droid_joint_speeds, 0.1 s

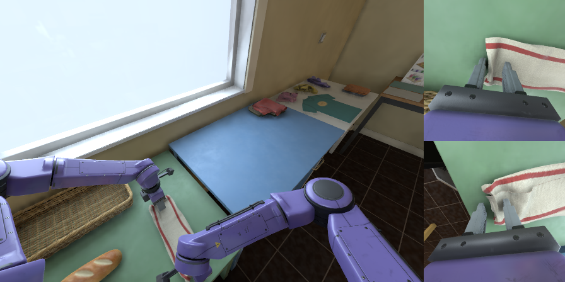R joints 83 2 71 117 45 91 -45, 237 78 805, 4 4 -100, 68 74 5, 36. L joints 117 58 36 115 76 66 -13, 426 284 805, -4 -4 -100, -68 -73 5, 36. Torso joints 728. Base. Head 9 41. Camera 133 13 1452, 74 11 -66, 15 -99 0

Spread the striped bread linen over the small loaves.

[0.02, 0.02, 0.00, 0.08, -0.01, 0.03, 0.05, 0.56, 0.02, 0.01, 0.00, -0.07, 0.06, 0.03, -0.12, 0.57, 0.000, 0.000, 0.000, 0.00, 0.00, 0.00]
